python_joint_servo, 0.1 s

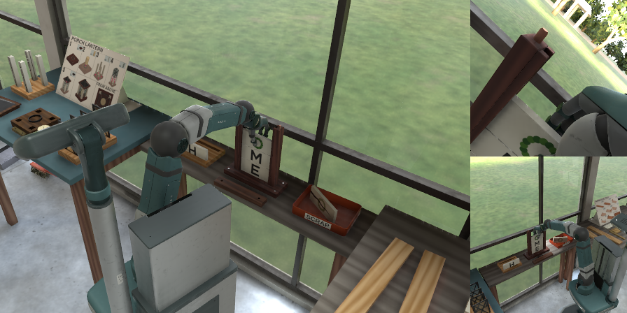R joints 76 10 99 28 1, 216 -557 193, 4 -11 -99, 23 -97 11, 24, tips 14 29 124, 21 68 126, 3 68 125. Torso joints 413. Base. Camera -736 421 1118, 60 -54 -59, -66 -75 3
arm.servo_j([1.324, 0.170, 1.727, 0.487, 0.019])
arm.gripper.move(0.024)
arm.move_thumb(0.014, 0.029, 0.124)
arm.move_index(0.021, 0.068, 0.126)
arm.move_middle(0.003, 0.068, 0.125)
torso.move(0.413)
base.move(0.000, 0.000, 0.000)

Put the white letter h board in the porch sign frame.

arm.gripper.move(0.029)
arm.move_thumb(0.015, 0.025, 0.125)
arm.move_index(0.021, 0.069, 0.126)
arm.move_middle(0.004, 0.069, 0.125)
